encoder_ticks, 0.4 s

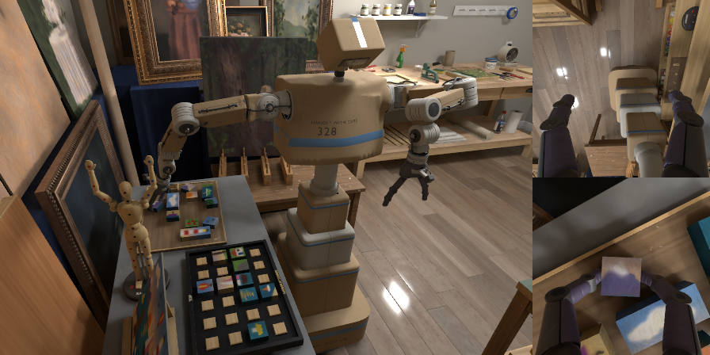R joints 14 89 -134 75 18 -6 -51, -141 -742 771, -19 -32 -93, -85 52 0, 46, tips 0 -32 146, 0 31 147. L joints 110 7 -101 88 -82 20 -100, 395 104 1023, 0 0 -100, 0 -100 0, 126, tips 0 75 146, 0 -74 147. Torso joints 534. Base. Camera 1184 -592 1648, -83 23 -50, 25 97 2
2210,3060,525,2901,2247,1984,1464,46,0,-32,146,0,31,147,3304,2131,898,3046,1111,2273,908,126,0,75,146,0,-74,147,534,0,0,2048

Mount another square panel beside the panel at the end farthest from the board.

2222,3111,544,2947,2229,1988,1422,31,0,-22,144,0,17,144,3304,2132,899,3047,1112,2272,908,126,0,75,146,0,-74,147,534,0,0,2048
